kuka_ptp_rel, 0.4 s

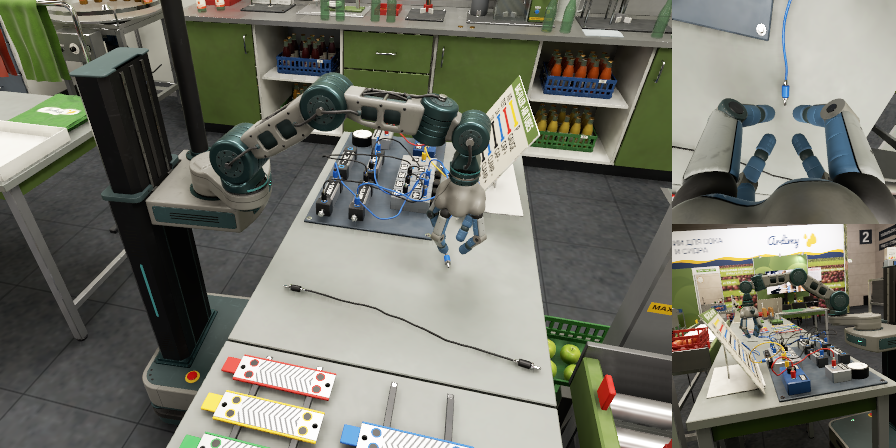R joints 42 -33 48 55 -1 77 31, 683 -189 938, 0 0 -100, 78 -63 0, 40, tips 0 -30 158, 29 0 158, 0 29 158, -30 0 157. Torso joints 567. Base. Camera 563 -1046 1584, -13 80 -59, 99 16 -1

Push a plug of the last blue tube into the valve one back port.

PTP_REL {A1 1.82, A2 -5.00, A3 2.62, A4 4.04, A5 0.10, A6 -6.55, A7 4.71}
GRIP(40.4)
SET_torso({t1 1.0})
